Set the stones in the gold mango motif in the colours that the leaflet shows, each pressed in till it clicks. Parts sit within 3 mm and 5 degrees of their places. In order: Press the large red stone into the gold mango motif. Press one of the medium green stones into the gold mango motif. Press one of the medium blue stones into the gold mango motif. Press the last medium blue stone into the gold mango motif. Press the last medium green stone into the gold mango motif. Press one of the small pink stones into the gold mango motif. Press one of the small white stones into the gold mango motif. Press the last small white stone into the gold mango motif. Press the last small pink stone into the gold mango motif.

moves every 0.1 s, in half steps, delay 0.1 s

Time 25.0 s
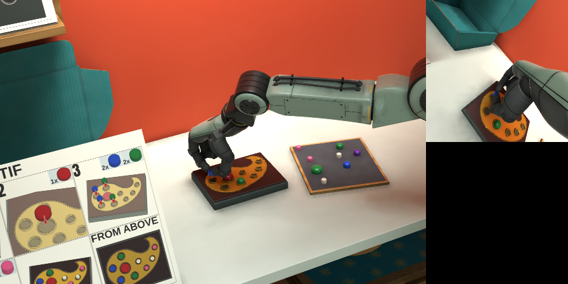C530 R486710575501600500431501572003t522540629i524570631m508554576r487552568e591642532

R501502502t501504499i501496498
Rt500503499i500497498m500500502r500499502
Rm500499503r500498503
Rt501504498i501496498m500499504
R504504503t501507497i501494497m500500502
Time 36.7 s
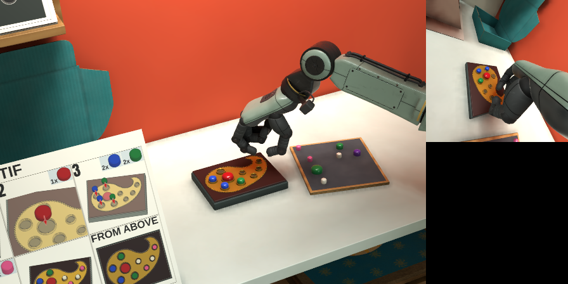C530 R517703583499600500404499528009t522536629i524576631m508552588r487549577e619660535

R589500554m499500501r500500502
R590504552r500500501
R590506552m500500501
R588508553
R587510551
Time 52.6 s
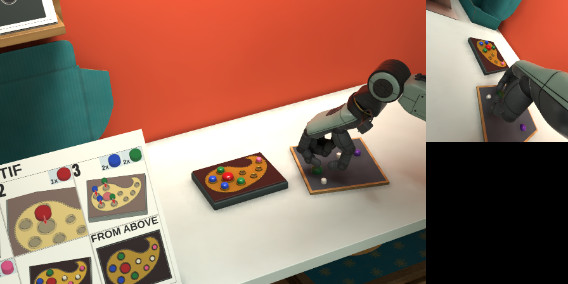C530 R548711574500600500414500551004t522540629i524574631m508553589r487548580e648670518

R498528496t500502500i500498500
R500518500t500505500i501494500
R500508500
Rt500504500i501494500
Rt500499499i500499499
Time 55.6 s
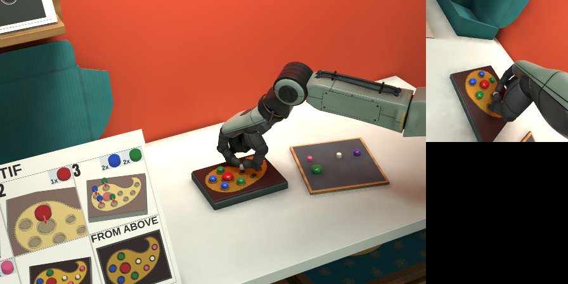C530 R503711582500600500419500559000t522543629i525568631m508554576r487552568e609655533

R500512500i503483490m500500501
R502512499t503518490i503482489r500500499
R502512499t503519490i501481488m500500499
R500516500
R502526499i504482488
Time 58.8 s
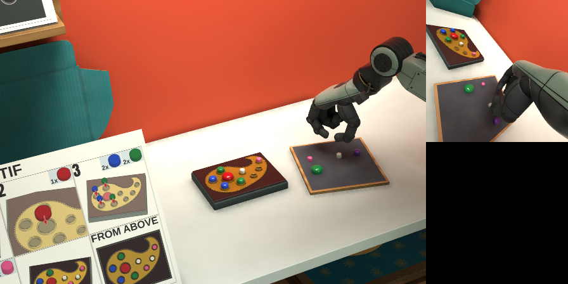C530 R558707598499600500424500565005t522539629i524573631m508552589r487548580e644669525

R519518506
hold
hold
hold
R496518495
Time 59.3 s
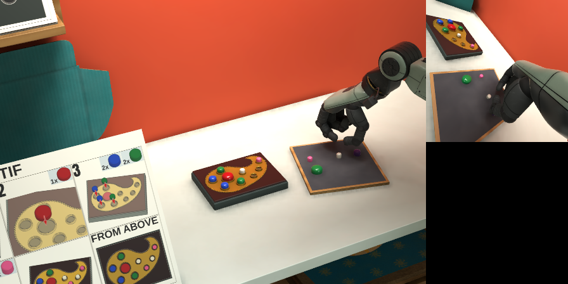C530 R561710599500600500425500566005t522539629i524573631m508552589r487548580e647669524

R492536493
R493536495
R496528497t500502500i500498500
R500518500t500505500i500495500
R500508500i500495500
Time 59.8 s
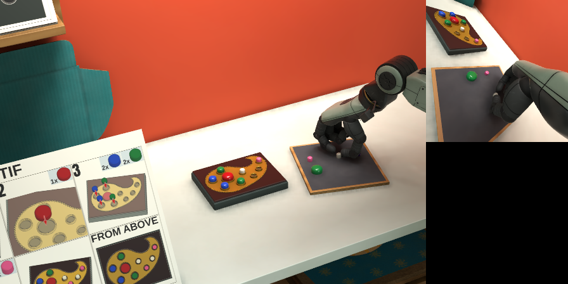C530 R560718598501600500425501566003t522540629i524572631m508552589r487548580e647670523

R500504500t501504500i501494500
Rt501503500i501494500
Rt500500499i500498499
Rt501503497i501497497m500500497r500500498
Rm500500496r500500496
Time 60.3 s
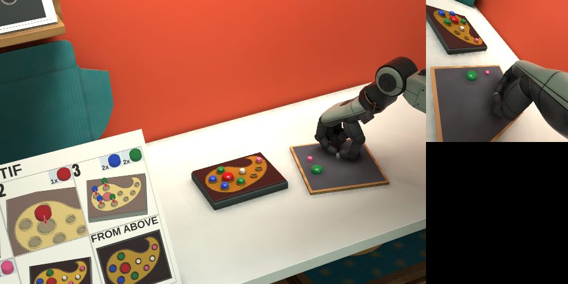C530 R560718599500600500425500566000t522543629i524568631m508552589r487549579e647670523

Rt501505498i501495498m500500496
R500498500m500500496r500500496
R496484497t501506498m500500496r500500497
R487468495t501507497i501494497m500500496r500500497
R462456490m500500496r500501497
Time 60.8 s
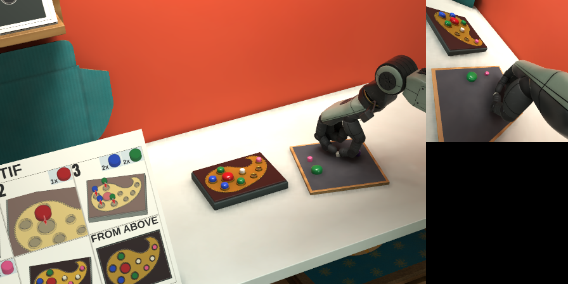C530 R559716598500600500425500566000t522543629i525567631m508553582r487549573e647670523

R436452482
R417460476500500500500m500500497r500501497
R405470473
R401480471m500501497r500501498
R401488471
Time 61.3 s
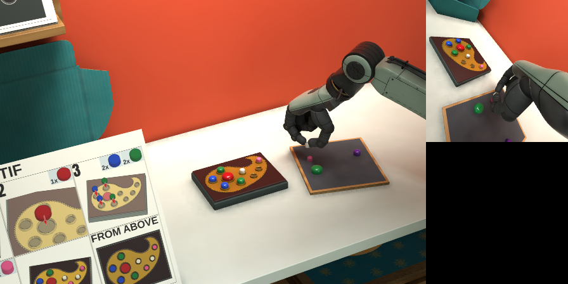C530 R538706592500600500425500566000t522543629i525567631m508553577r487550569e635667528

R399498471r499501498
R405508473
R427520478
R452528484
R477526494
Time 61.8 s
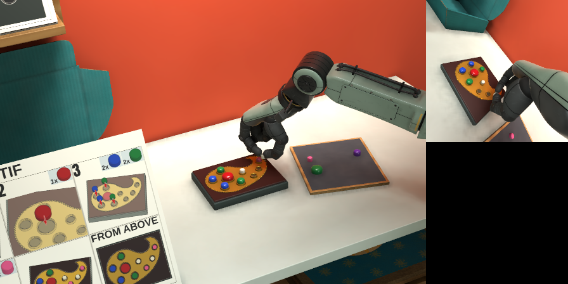C530 R514708585501600500425501566000t522543629i525567631m508554576r486551567e617660532

R496518500
hold
hold
R500500500
hold
Rt501509496i501492496m500500501r500500501
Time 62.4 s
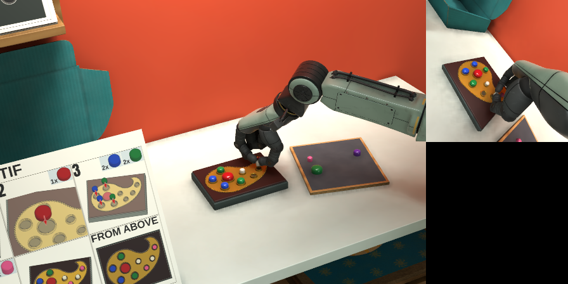C530 R512711585500600500425500566000t522543629i525567631m508554576r486551567e616659532

R500504500t502515492i503487492m500500502r501500502
R500508500t502518490i503484490m500500501
R502510499i501483489
R500512500t503518490i499482489m500500499r500500499
R500514500i502481488
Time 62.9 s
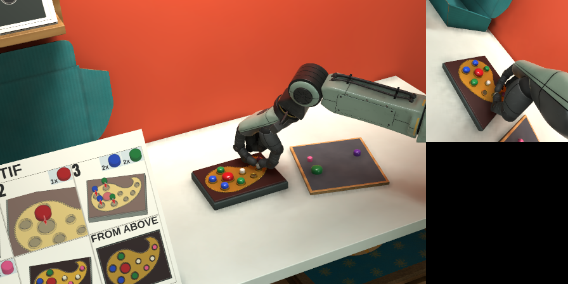C530 R512713584500600500425500566000t521544629i525568632m508554577r487551569e616659532

R500516500t504519489
R500526500
R499534498
R499534498
hold
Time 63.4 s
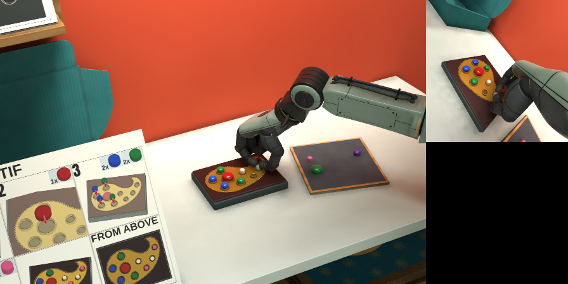C530 R512714585499600501425499566000t521542629i525567630m508554576r487551568e616659532

hold
R501518497t503519491i503484492r500501499
R501506497t503517492i503486493
R501498497t502516493i502487494
R501492497t503514493i503489494
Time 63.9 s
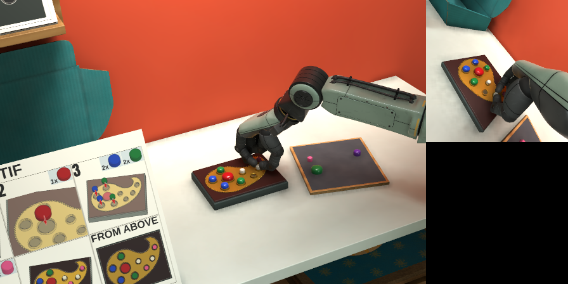C530 R512714585500600500425500566000t521542629i525566630m508554576r487552567e616659532

Rt503513493i502489494
Rt503512494
R498496496t502511494i500489494
Ri502490494
R499494498t502508496i502492496
R502482499t501503499i501497499
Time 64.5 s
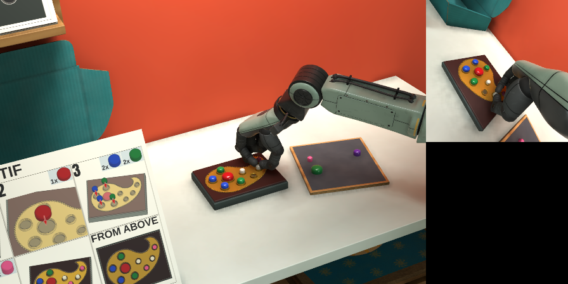C530 R512714585500600500425500566000t521543629i524567631m508554576r487552567e616659532

R510468502t500499500i500500499
R535460512500504500500i499504500m500500502r500499502
R558458523500506500500t500493501i499508501m500499507r500498506
R578470531500506500500t501495500i499507500m500500507
R592488537499506498500t501498500m500500507r500499507
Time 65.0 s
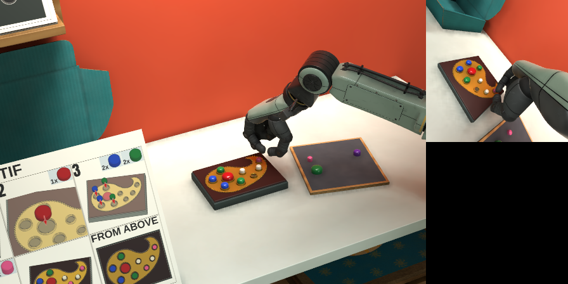C530 R519705587500600500426500568000t521542629i524569631m508553579r487551570e621661531

R594506538499506498500t500500499m500500506r500499506
R588520535499508498500m500499504r500499506
R564530526m500500503
R537532516
R514522506502502499500
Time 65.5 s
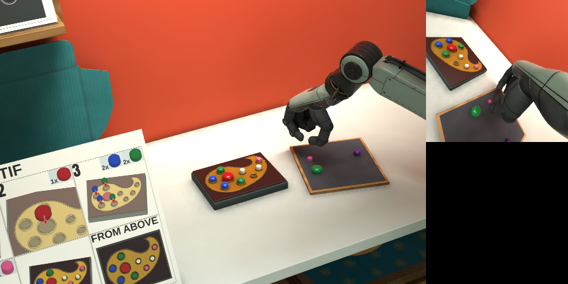C530 R542707596499600500430500572004t522539628i524574631m508552588r487549579e635667529

R503508501m500500501
hold
hold
R498518496
R493536495
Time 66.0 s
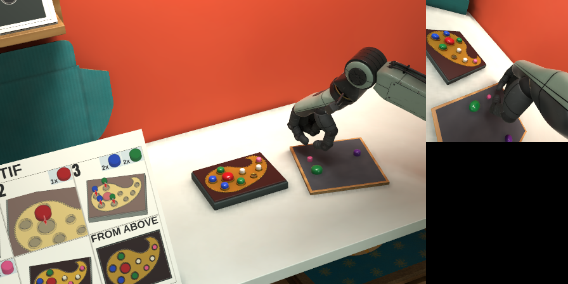C530 R544710597500600500431500572005t522539628i524574631m508552589r487549580e637667528

R496536495
R499526498t500501500i500498500
R500518500t500504500i500495500
R500510500t500504500
Rt500504500i500495500
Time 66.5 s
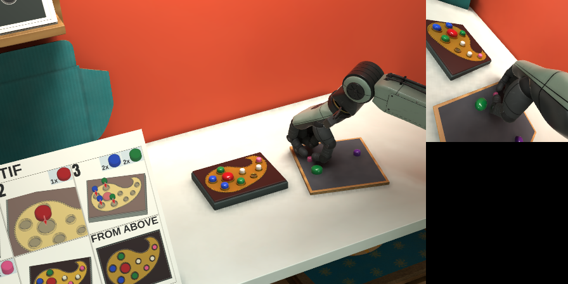C530 R543718596500600500431500572002t522541628i524572631m508552589r487549580e637667527

Rt500503500i500495500
Rt500499500i500499499
Rt501501499i501498498m500500499r500500499
Rt501502498i501497498m500500496r500500496
Rt501504498
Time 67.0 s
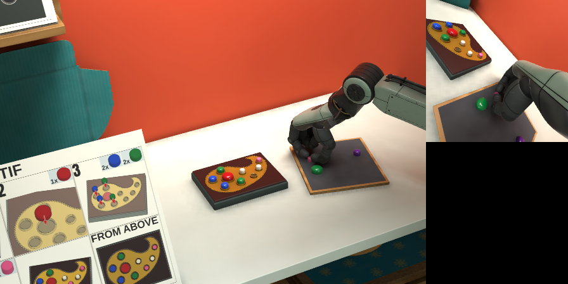C530 R543718596500600500431500572000t522543629i525568630m508552589r487549579e637667527

R500498500i500497499m500500496r500500496
R496484497500502500500t500505498i500496498m500500496r500500497
R488468495500504500500t501505498i501495498m500500496r500500497
R467452483500514500500t501506498m500500496r500501497
R442446468499526498500t501506497m500500496r500501497
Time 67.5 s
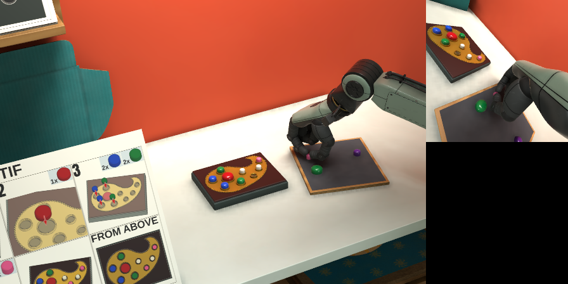C530 R542715595500600500432499573000t522543628i525567630m508553582r487549573e636667527

R423456457499530498500
R411472450500532500500t501506497i501494497m500501497r500501497
R407488447500532500500
R411500450500530500500
R432516462500524500500m500501499r500501499
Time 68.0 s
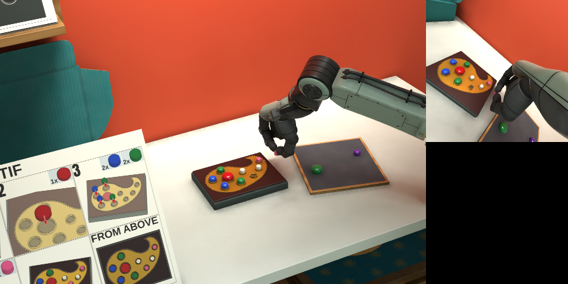C530 R521705584500600500456500590000t522543629i525567631m508554577r487551569e618661527

R454528474500516500500
R479526488
R494516496
R502510499
hold
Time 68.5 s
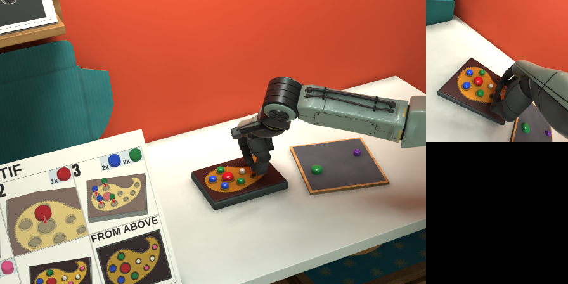C530 R510711578501600500468500595000t522543629i525567631m508555576r487552568e606655526

hold
hold
R501504502t501511495i501490495m500499501r500500501
R501508502t502515492i502486492
R500510500t503516492
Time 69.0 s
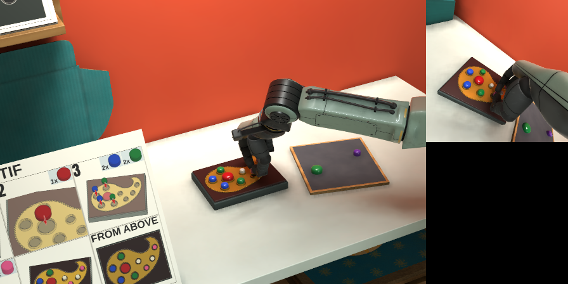C530 R510712578500600500467500595000t522543629i525567631m508554576r487552568e607655526

R500510500t503517491i503485491
R502512499t503517490i504484491
R502514499t502515492i502486492m500500499r500500499
R502522499t502512493i503489494
R502530499t502514492i503487493
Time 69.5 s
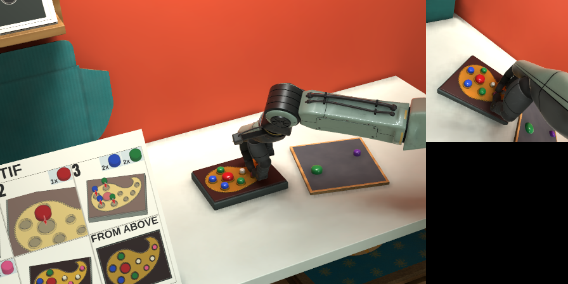C530 R510714578500600500467500595000t522544629i524568631m508554577r487552569e607655526

R502530499t503516491i503485492
Rt502517492i501484491
Rt503519491i502482490
hold
R502522499t503518492i502483491
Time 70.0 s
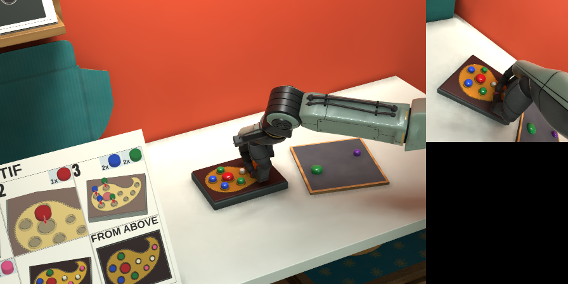C530 R510715578499600501467499595000t521543628i526567630m508554576r487552568e607655526

R502512499t503516493i502485492
R502500499t503514494i502487493
R502494499t502513494i501488493
R499488498t502512494i499489494
R499488498500500500500
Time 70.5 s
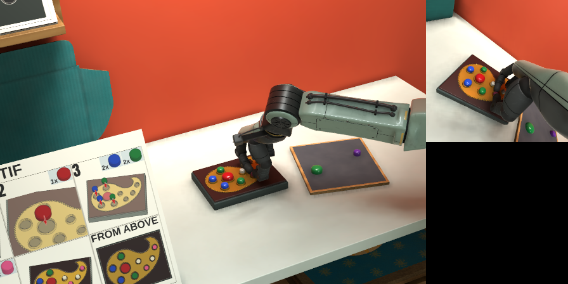C530 R510714578500600500468500595000t522543629i529567631m508554576r487552568e607655526

Rt502511494
hold
Rt502510495i501490494
Ri500494498
R500498500t501504499i500495498
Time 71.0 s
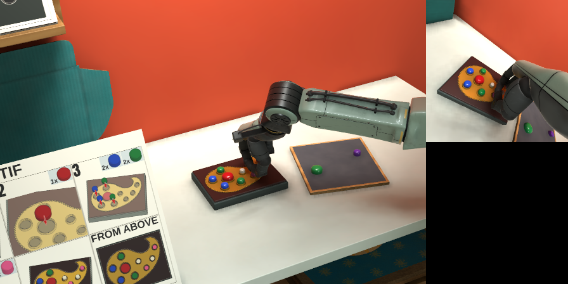C530 R510713578500600500468500595000t522549626i526563629m508554576r487552568e607655526

R501494502t501503499i501496498
R501490502t501503499i501496498
R502490499
hold
R500498500t500500501i500499500
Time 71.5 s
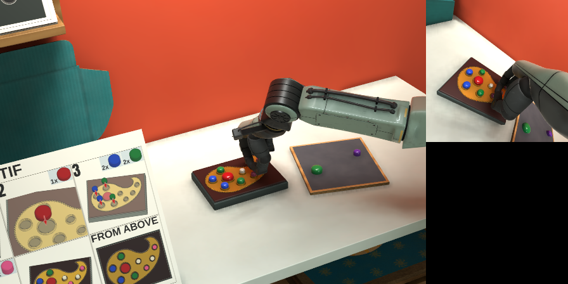C530 R510711578500600500468500595000t522549627i526563630m508554576r487552568e607655526

Rt500499501i500499500m500500502r500499502
R500500500t500499501i500501500m500500503r500499503
Rt500496501i499505500m500499506r500498506
Rt500493501i499509500m500500507r500499507
Rt500492500i499509500m500500507r500499507
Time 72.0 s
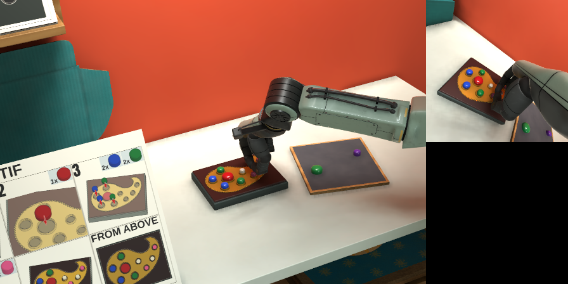C530 R510711578500600500468500595000t522545628i525566631m508553581r487550573e607655526

Rt500496500i499505500m500500507r500499506
hold
hold
hold
R500506500
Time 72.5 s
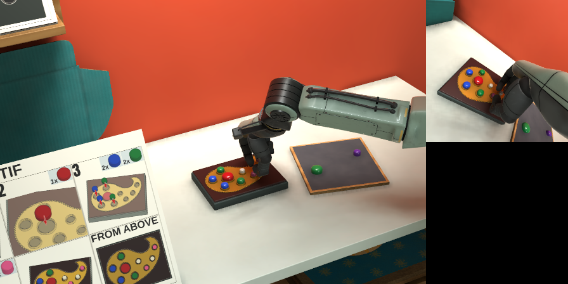C530 R510711578500600500468500595004t522540629i524573631m508553589r487548580e607655526

R501516502
R499518503
R500514500
R500508500
hold
